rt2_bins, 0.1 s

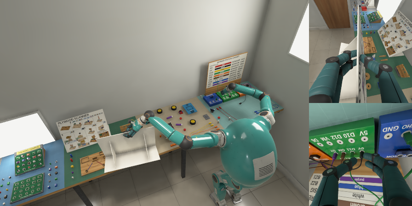R 671 -296 916, 57 -19 -80, 18 98 -10, 16, tips 0 -16 145, 12 15 146, -12 18 147. L 288 850 1216, 15 77 -62, 98 -18 2, 0, tips 0 5 145, 12 -11 145, -12 -7 145. Base. Camera -685 892 2305, 72 -21 -66, -35 -93 -8

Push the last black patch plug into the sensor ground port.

0 112 116 129 144 116 126 219 128 128 128 128 128 128 128 128 128 128 128 128 128 128 128 255 128 128 128 128 128 128 128 128 128 128 128 128
